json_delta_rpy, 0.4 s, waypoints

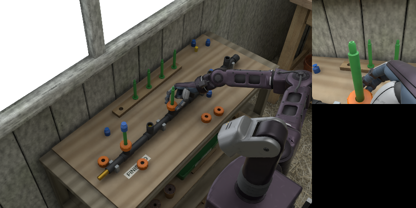R 491 -269 973, 4 70 -71, 100 -6 -1, 31, tips 11 18 104, 21 61 106, 5 62 106, -9 35 47, -18 35 43. Base. Camera -64 437 1960, 45 -50 -74, -74 -67 1

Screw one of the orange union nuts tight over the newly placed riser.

{"arm": {"position": {"x": -0.3, "y": -2.1, "z": -0.6}, "rotation": {"roll": -0.1, "pitch": -0.2, "yaw": -12.4}, "grip": 0.21, "thumb": {"thumb_x": 8.1, "thumb_y": 28.2, "thumb_z": -9.1}, "index": {"index_x": -3.2, "index_y": -14.3, "index_z": -3.7}, "middle": {"middle_x": -1.0, "middle_y": -15.8, "middle_z": -6.0}, "ring": {"ring_x": -0.2, "ring_y": 0.2, "ring_z": -0.2}, "little": {"little_x": 0.3, "little_y": 0.0, "little_z": -0.1}}, "base": {"forward": -0.1, "left": -0.3, "turn_left": -0.1}}
